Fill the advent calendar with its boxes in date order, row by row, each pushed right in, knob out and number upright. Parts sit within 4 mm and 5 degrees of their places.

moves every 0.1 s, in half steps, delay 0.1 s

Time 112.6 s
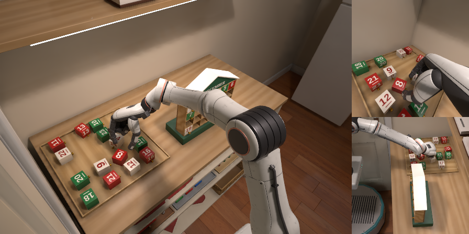C545 R458695401488594468407500536030t521530677i521603679m509562605r486557594l470556585e550596333

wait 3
R498508489500498500500
R496518479500496500500
R497528480
R498532489500498500500
R499530494
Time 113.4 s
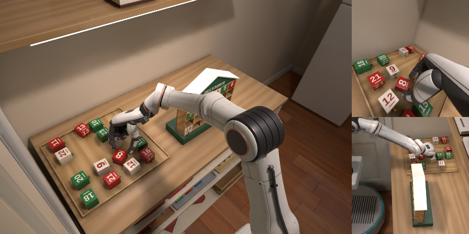C545 R457701398489594468406500534030t521530677i521603679m509562605r486557594l470556585e549597334

R500524497
R503514500
hold
hold
R501496498
hold
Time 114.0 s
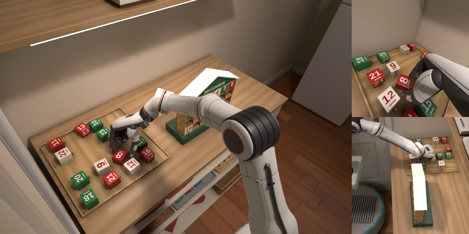C545 R457704398489594468406500534030t521530677i521603679m509562605r486557594l470556585e548598335

hold
Rt500506500i500493500
hold
Rt500506500i500492500
Rt500501499i500497499
Rt500510498i501488497m500500498r500501498l500500498
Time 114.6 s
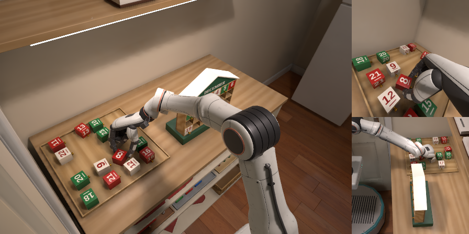C545 R457704398489594468406500534023t522535677i521597679m509562605r486557594l470556585e548598335

Rt501520495i502480494m500499495r500500496l501500496
Rt502528492i504474492r500500496l501501496
Rm500500495r500500496l501501496
R501488498m500500495r500500496l501501496
R501468498t502526493i503474492m500500496r500500496
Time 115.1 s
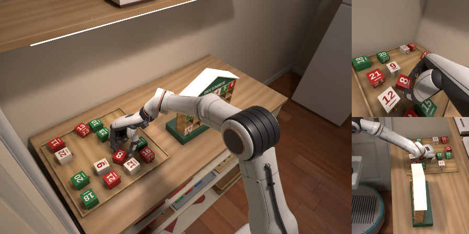C545 R457704398489594468406500534020t521537676i522596678m509561598r486557588l470557579e548597334

R504450498501504498500m500500496r500501496l500501497
R510442497501512496500m500500496r500501496l500501497
R528438493500524490500t503526493m500500496r500501496l500501497
R557438488499540482500m500501496r500501496l500501497
R586436482500552477500
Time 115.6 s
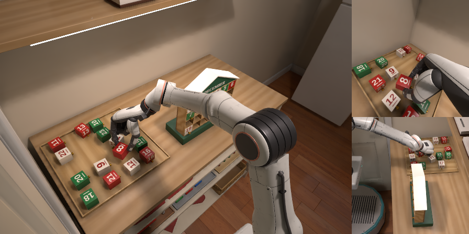C545 R463689396490595469414507551020t522537676i521595678m509562591r486558582l469559574e555590323

R604440478501558478500t502526493m500502498r499502498
R617444477503560480500
R622448477503562482500
R628454479505566484500r500502499
R636464482505570486500
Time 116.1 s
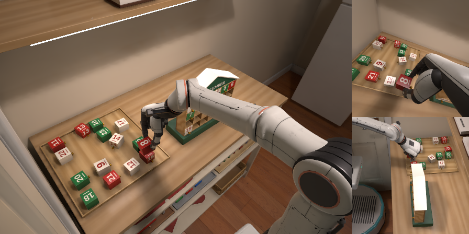C545 R494675390488597478458515590021t522536676i521595678m509564589r486560580l469559573e575582293

R636476492504572491500
R637484507506574495500
R629488531508576496500
R616492559510574497500
R605496583513572500500
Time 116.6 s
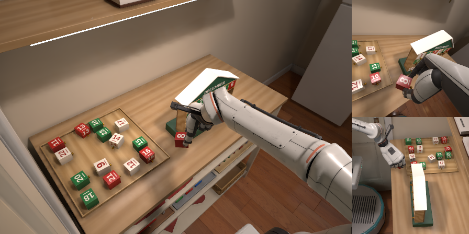C545 R528670396478597496526509596021t522537676i521595678m509564589r486561580l469559572e585584275

R589498594516568502500
R572498591518562503500
R553500582518554506500
R532502564516542505500
R513502540512528504500
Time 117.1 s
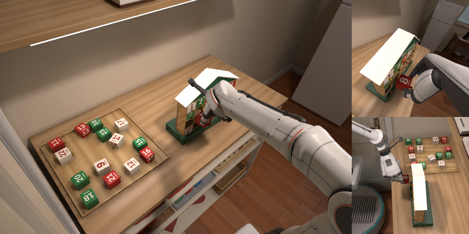C545 R545670419476595522571502571021t522537676i521595678m509564589r486561580l469559573e579582286

R501500518508516503500
R500500507
hold
hold
hold
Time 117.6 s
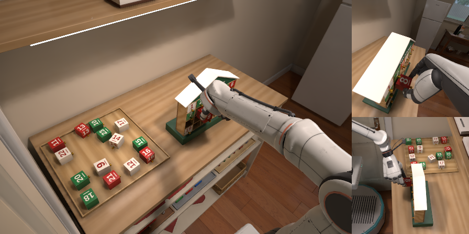C545 R545670422477593527576500566021t522536676i521595678m509564589r486561580l469559573e578582288

hold
hold
R501500498
hold
hold
R500500500
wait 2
R497498500
R493496502501498498500
R490498507
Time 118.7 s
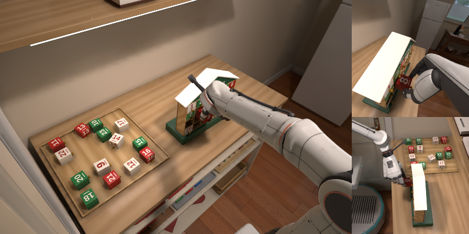C545 R545670423477593527575500566021t522536676i521595678m509564589r486561580l469559573e577582289

R490500510
R493502510500502500500
R494500508500504500500
R494502505
hold
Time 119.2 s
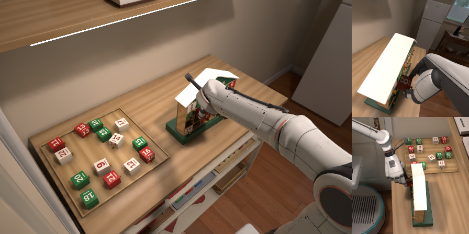C545 R543670424478594527576499565021t519537676i521596678m509564589r486561580l469559573e576582292

hold
R492504507500500500500
R486504512500502500500
R482504517
R481506518
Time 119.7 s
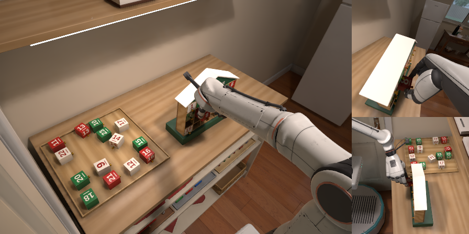C545 R542670426478594527577499564021t517537676i521596678m509564589r486561580l469559573e575582294

R485506514t508525493
hold
hold
hold
R496504502t504513497i502486497
R501502498t499500500i500499500
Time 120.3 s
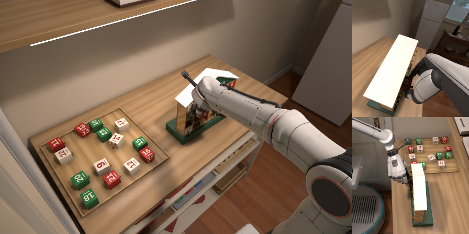C545 R541670427478594527577499564021t518537676i521596678m509564589r486561580l469559573e575582295

R502500497t500499500i500501500
R505500494t500499500i500501500
R514502485499504504500t500498500i500501500
R522500474500510507500t500497500i500502500
R530498467498514509500t501492500i500508499m500499506r500497504l500500503
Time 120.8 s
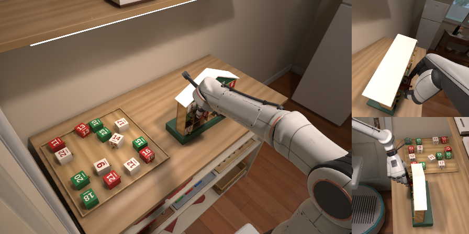C545 R542670425477593528578501562025t518535676i520599678m509564589r486561580l469559573e576582291

R528494466499516512500t502487501i501513500m500498510r500495505l500499505
R512486471497524518500t503484500i501515500m500498510r500498508l501496506
R495474476496534525500t502489500m499500508r500499505l501498506
R484464475495546534500m499500506r500500504l500500504
R479456472493556540500r500500503l500501504
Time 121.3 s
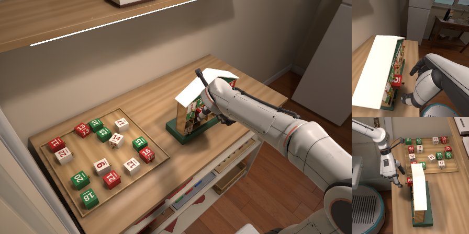C545 R545666417468589533589516542050t521517676i521616678m509562602r486557588l469556580e579582285

R476452469493560542500m500500502r500500503l501499503
R474454471493558542500r500500503l501499503
R478458473493552540500r500500503
R480464477494544535500
R480478493495530524500
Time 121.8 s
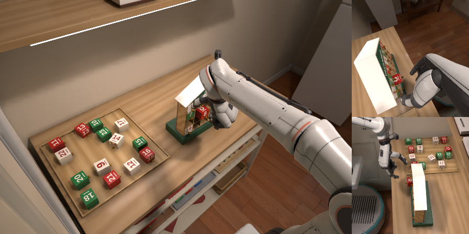C545 R538653411459576550586551493051t521516676i522617678m508562605r486557593l470556585e580582284

R480492507495520516500
R477510528498510509500
R477518540
R480518537
R487514528
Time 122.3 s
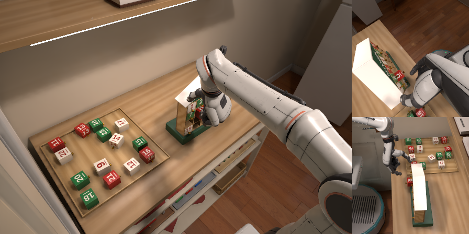C545 R532654417459573554579559480051t521516676i522617678m509562605r486557594l470556585e576582292

R493506512
hold
R501498498
hold
R502502501
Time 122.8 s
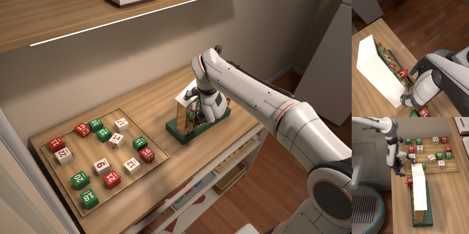C545 R531656419459573554579559481051t521516676i522617678m509562605r486557594l470556585e575582294

R503514510504496498500
R507526518507494498500
R509530514510492497500
R511528506511490498500
R507526508514484505500t502507501
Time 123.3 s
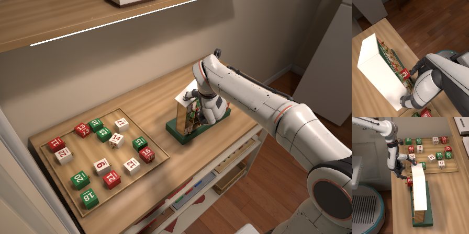C545 R532659422456570557580559489059t521509676i522617678m508562605r486557594l470556585e576582292

R501524516516478512500t500511501
R497520520518476516500t499514501
R493516522520478517500t498517501i502494501
R492516521520478517500t498518500i503491501
R493516520521478516500t498519500i503489501
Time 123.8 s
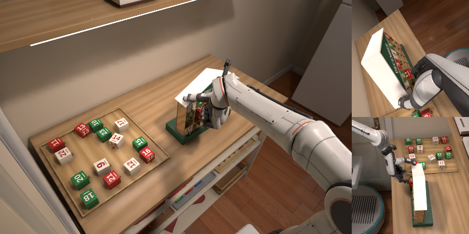C545 R532662424437553557570570514063t523508677i519624678m508562605r486557594l470556585e579582284

R497516518516482512500t497519499i503488500
R498512513511488506500t497520499i504489500
R497510508506494502500t496522499i504489501
R496506505502498501500t496524499
R497502498495504496500t495525498i504488500
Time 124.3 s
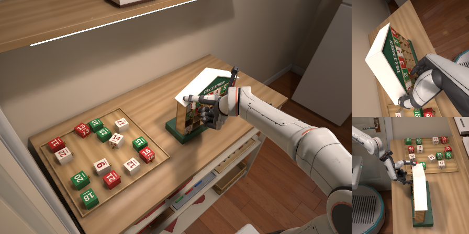C545 R531662426428543555564573526061t524508677i520620678m508562605r486557594l470556585e578582283

R500494490488512493500t495526498i504487500
R501474476485514494500t495526497
R501458466487512498500t496524497i500501500
R502466474t498517498i498507500
R500486490t500505500i498508500
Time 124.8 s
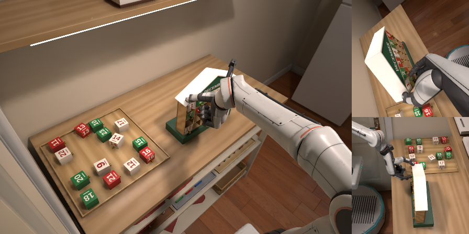C545 R531656421436551557568573511030t518534674i524610678m509562605r486557594l470556585e580583280

Rt502486502i498505500
Rt503482502
Rt502484501
Ri500501500
hold
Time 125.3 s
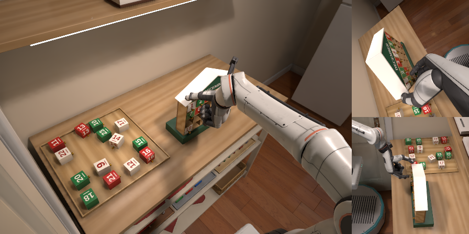C545 R531655421436551557568573511049t521518676i521616678m508562605r486557594l470556585e580583280

R504498495t500508500i500496500
R510492483t500514500i500490500
R516486469501498498500i500488500
R515490466502488491500t501500500i500499500
R504498465505474484500t501506499i501492499m500500498r500500498l500500498
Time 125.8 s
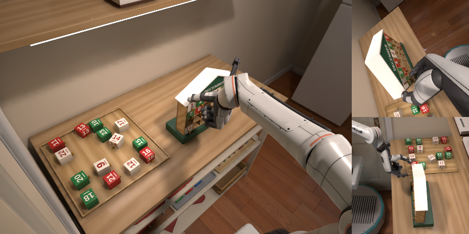C545 R533653416435552556568572513033t521529676i521607678m509562605r486557594l470556585e582584274

R479510462511454476500t500501500i500495500m500500501r500500501l501500500
R450522453513440470500t500503500m500500501r500500501
R428530449512434471500t500505499i500494499m500501500r500501500l501500500
R413534450514430475500t500499501i500499500m500501500r499500500
R404536451514430478500t500503500i500495499
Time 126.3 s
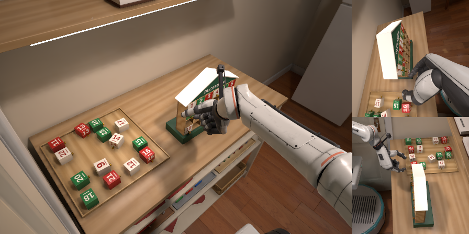C545 R521659403428564527567552554026t522533676i522600678m509562605r486557593l470556584e586585270

R398538456514430481500t499498501i499502501m500500501r500500501l500500501
R389540465516428482500t500499500
R388540476518428483500
R380542483521428486500
R378544486522430487500
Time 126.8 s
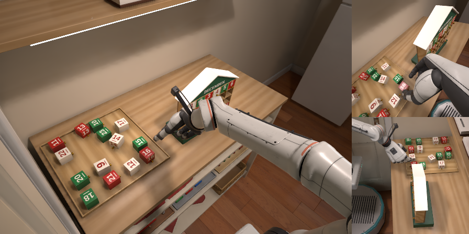C545 R492671392437577491524531592029t521531677i521602679m509562605r486557594l470556585e581582284

R374546488524432488500
R374548488526434489500
R372554484527434490500
R383554483526440492500
R405550484525448494500
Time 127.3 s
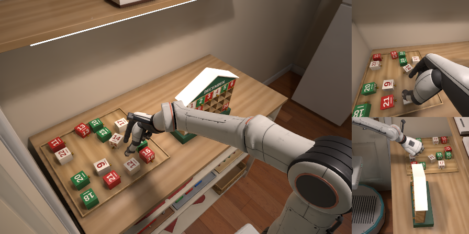C545 R460686388461589476465510593029t521531677i521602679m509562605r486557594l470556585e563584306

R428544486521456496500
R457532490514470498500
R484518495507484500500
R496504499
R500500500500500503500
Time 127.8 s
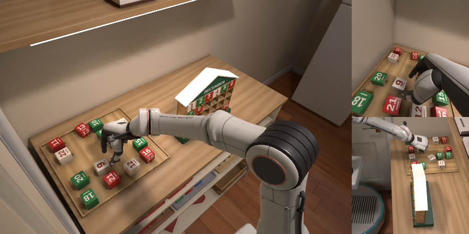C545 R447695385474594479439501579029t522531677i521602679m509562605r486557594l470556585e554587313

hold
hold
hold
hold
R503496500
